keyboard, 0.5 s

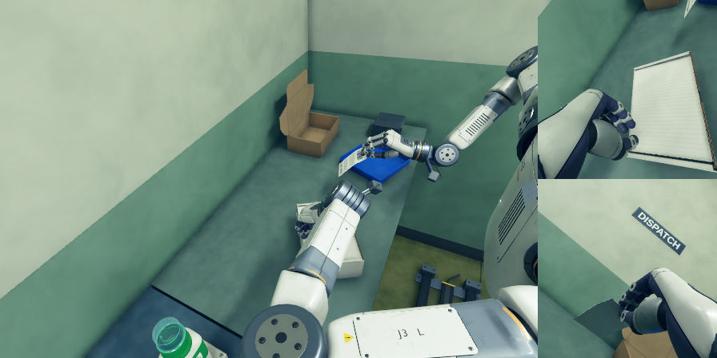R 260 591 801, -81 50 31, -51 -86 8, 0, tips 15 42 124, 23 53 125, 5 53 125, -10 44 56, -22 42 51. L 79 634 513, 4 100 -5, 53 -7 -84, 10, tips 15 -34 125, 21 -59 125, 4 -59 125, -13 -60 122, -28 -62 109. Base. Camera 1564, -6 64 76, 100 9 0

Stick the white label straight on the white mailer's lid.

R> a60 f5 s99 q5 l1 L> x1
